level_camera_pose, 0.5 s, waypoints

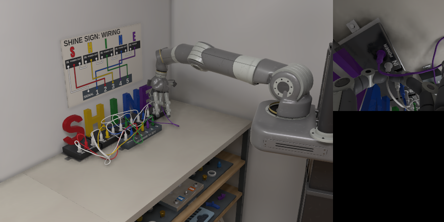R -67 745 1776, -19 98 -7, 39 1 -92, 3, tips 0 -16 156, 30 119 162, 0 11 158, -30 118 163. Base. Camera 804, 0 40 92, 100 1 0
R483686694481598493539501408003t500500500i500500500m500500500r500500500 B500500500

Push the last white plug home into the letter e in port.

R484683694481598492539500408042t500480502i500506495m500520502r500506495
